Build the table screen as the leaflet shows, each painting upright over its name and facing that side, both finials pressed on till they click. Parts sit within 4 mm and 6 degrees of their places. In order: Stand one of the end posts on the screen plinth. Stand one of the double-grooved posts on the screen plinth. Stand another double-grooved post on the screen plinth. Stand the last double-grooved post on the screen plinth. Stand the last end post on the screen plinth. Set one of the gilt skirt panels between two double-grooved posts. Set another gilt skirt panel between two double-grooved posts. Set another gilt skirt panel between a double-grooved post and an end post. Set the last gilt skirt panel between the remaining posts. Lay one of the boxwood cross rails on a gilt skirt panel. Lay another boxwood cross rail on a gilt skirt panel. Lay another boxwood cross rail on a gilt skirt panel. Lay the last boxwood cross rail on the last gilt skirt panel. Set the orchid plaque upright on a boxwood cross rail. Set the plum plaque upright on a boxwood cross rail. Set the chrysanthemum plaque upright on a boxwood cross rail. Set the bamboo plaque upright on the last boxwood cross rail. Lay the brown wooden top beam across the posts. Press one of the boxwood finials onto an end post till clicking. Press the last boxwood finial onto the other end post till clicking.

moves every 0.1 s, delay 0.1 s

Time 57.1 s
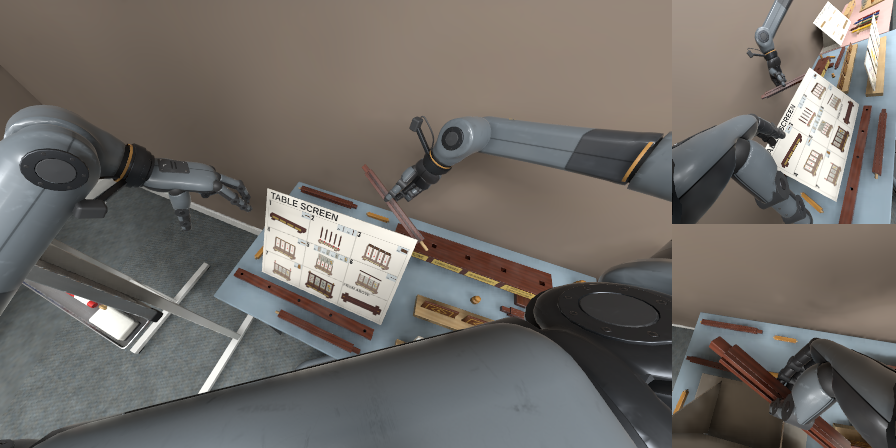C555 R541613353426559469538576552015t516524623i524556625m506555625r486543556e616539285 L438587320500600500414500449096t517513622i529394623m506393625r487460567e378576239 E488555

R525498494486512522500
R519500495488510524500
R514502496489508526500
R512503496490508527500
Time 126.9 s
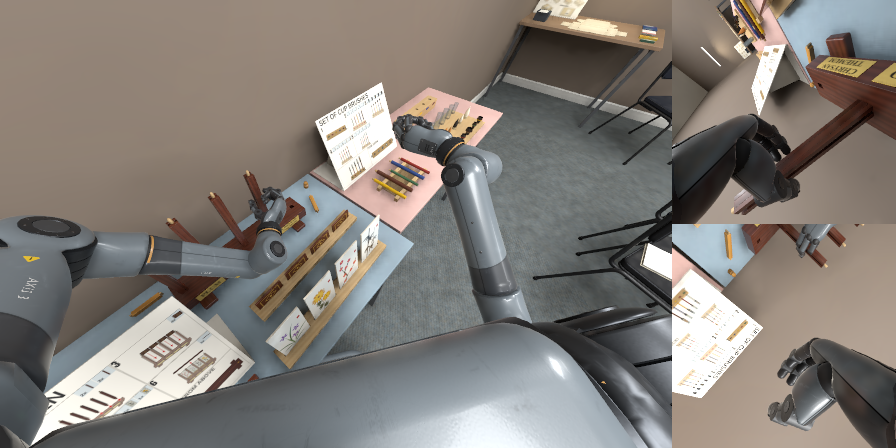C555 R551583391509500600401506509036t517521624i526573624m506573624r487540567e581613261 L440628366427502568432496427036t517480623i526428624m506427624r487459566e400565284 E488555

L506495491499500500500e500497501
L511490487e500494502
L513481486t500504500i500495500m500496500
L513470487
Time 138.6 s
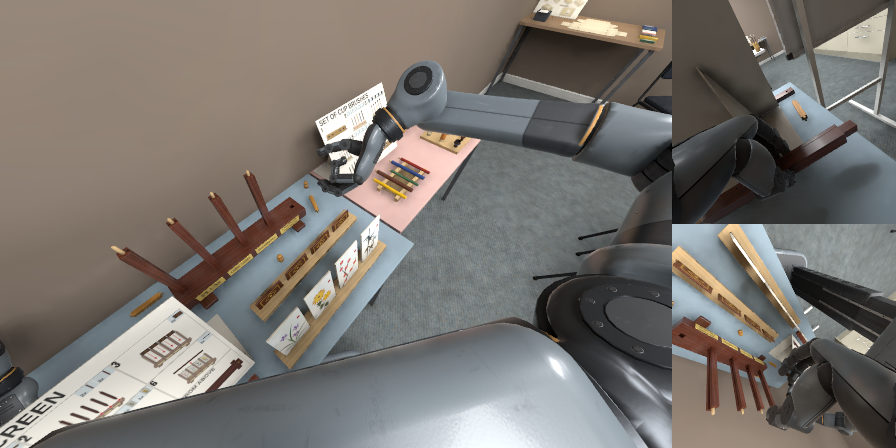C555 R492579343407532516512571430046t517516624i526578624m506578624r487540567e603539304 L338663228485598484427500569015t516467623i525436625m506436624r486458556e374558213 E488555

R498499498500499499500 L502498500
L504493503501500498500
L506486507503500497500
L510478515505500494500
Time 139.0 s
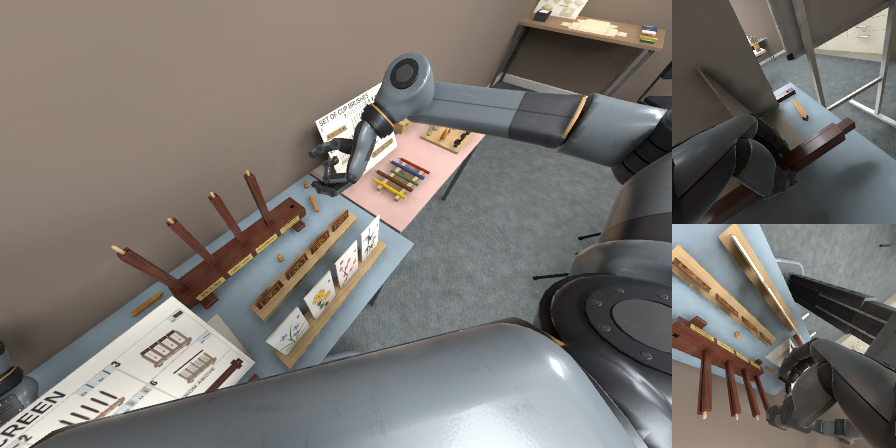C555 R490579343407534514515570431046t517516624i526578624m506578624r487540567e602539305 L339661230487598485427500569015t518468623i525436625m506437624r486458556e373555212 E488555

L515471522508500491500
L519466527510500490500
L522463528510500489500
L522462529511500488500
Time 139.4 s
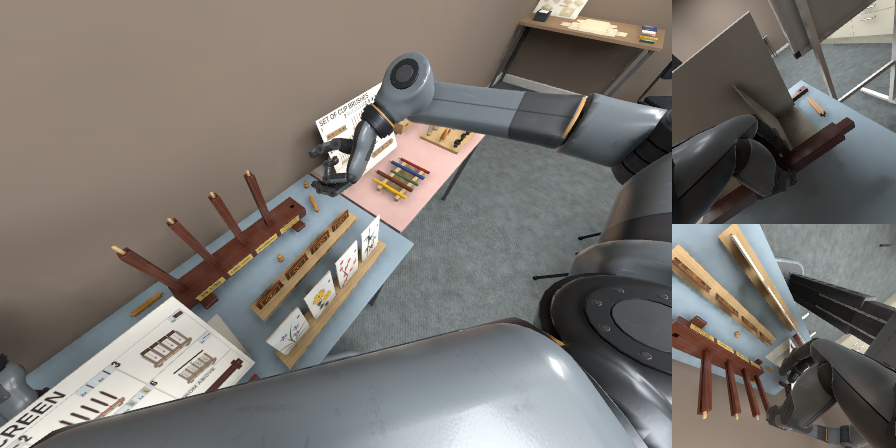C555 R490579343407534514515570431046t517516624i526578624m506578624r487540567e602539305 L347648240499600498428501569015t518468623i525436625m506437624r486458556e373543212 E488555

L522462530511500488500
L522464530511500488500
L523465531512501489500
L527468530513503489500
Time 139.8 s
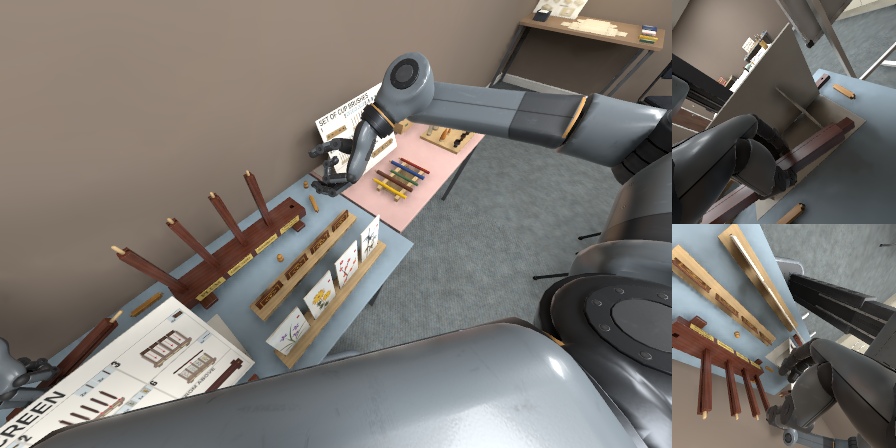C555 R490579343407534514515570431046t517516624i526578624m506578624r487540567e602539305 L357632254516598514428501570015t518468623i525436625m506437624r486458556e375530214 E488555

L532472529513504490500
L536477529513505491500t503469487
L538480529514507492500
L539481529515507493500
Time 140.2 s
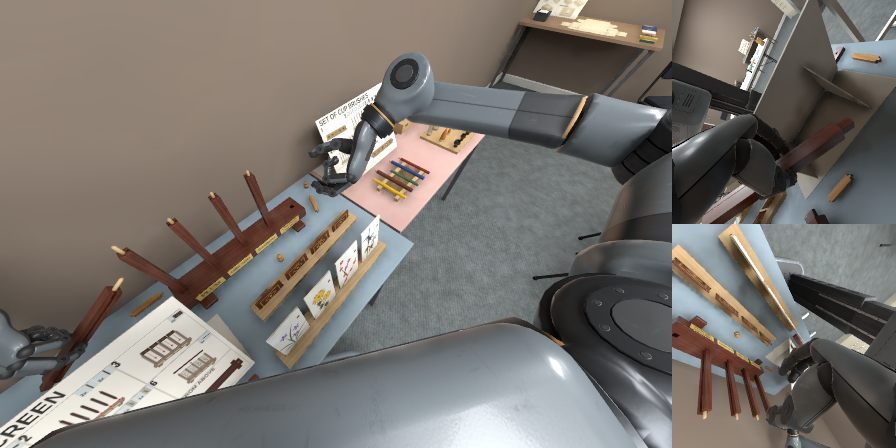C555 R490579343407534514515570431046t517516624i526578624m506578624r487540567e602539305 L372620268530590531434497575015t518468623i525436624m506437624r486458556e378518218 E488555

R500499500 L539482529515507493500
L540482529515507493500
L540482529516507493500
R500500500 L540483529516508493500
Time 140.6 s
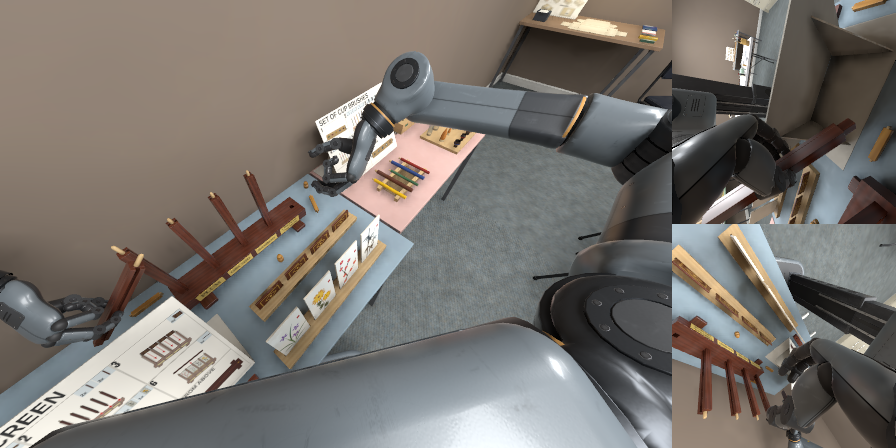C555 R490579343407534514515570431046t517516624i526578624m506578624r487540567e602539305 L390612281543578546441486580015t517468623i525436624m506437624r486458556e381513219 E488555

L539483530516508493500
L539483531517508492500
L538484532518509492500
L537485533518510491500
